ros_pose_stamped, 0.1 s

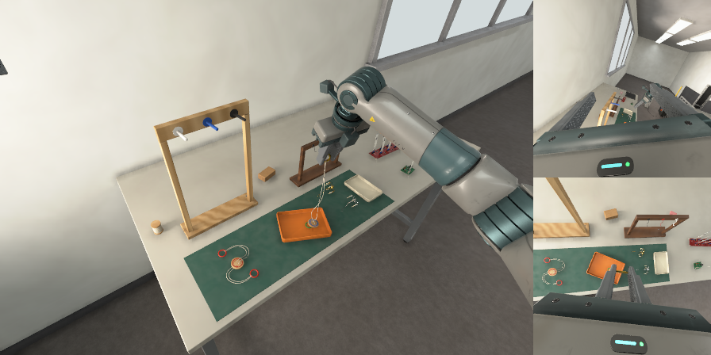R 755 11 296, 35 15 -93, 59 -80 10, 27. L 411 489 635, 85 -51 -7, -44 -79 43, 128. Camera 136 23 757, 72 19 -67, 25 -97 0
right_pose: {position: {x: 0.7553, y: 0.0111, z: 0.2961}, orientation: {x: -0.929, y: -0.317, z: -0.192, w: 0.014}}
right_gripper: {position: 0.0270}
left_pose: {position: {x: 0.4114, y: 0.4893, z: 0.6353}, orientation: {x: 0.731, y: -0.033, z: 0.599, w: 0.325}}
left_gripper: {position: 0.1280}

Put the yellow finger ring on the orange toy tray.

right_pose: {position: {x: 0.7554, y: 0.0408, z: 0.2672}, orientation: {x: -0.928, y: -0.317, z: -0.194, w: 0.014}}
right_gripper: {position: 0.0212}
left_pose: {position: {x: 0.4115, y: 0.4900, z: 0.6350}, orientation: {x: 0.731, y: -0.034, z: 0.599, w: 0.324}}
